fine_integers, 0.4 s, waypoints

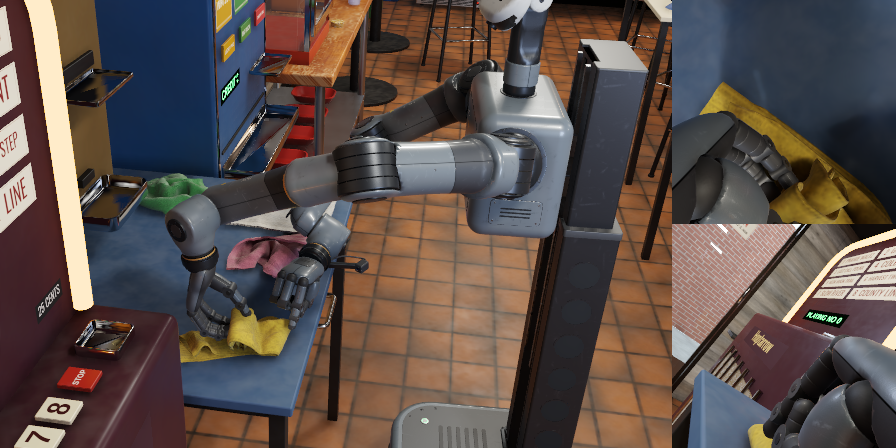R 449 256 803, 23 62 -75, 24 71 66, 0, tips 24 43 81, 23 47 124, 6 44 75, -13 40 67. L 549 276 818, -73 -6 -68, -68 -8 73, 26, tips 16 -26 124, 25 -68 125, 6 -68 125, -14 -68 121. Base. Camera 279 1497 1705, 6 -87 -48, -100 -9 3
44901,25580,80339,4723,27830,10560,0,2372,4336,8070,2346,4687,12372,560,4413,7533,-1312,4044,6677,54868,27631,81821,18213,-16345,-7227,2599,1637,-2574,12391,2545,-6818,12465,560,-6826,12455,-1446,-6788,12067,0,0,0

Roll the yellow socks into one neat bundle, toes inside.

44667,25611,80314,4515,27916,10614,0,2378,4381,8012,2354,4584,12388,560,4411,7522,-1296,4057,6671,54851,27620,81815,18206,-16341,-7232,3130,1637,-2073,12391,2595,-7318,12465,560,-7326,12455,-1496,-7337,12067,2,0,-2
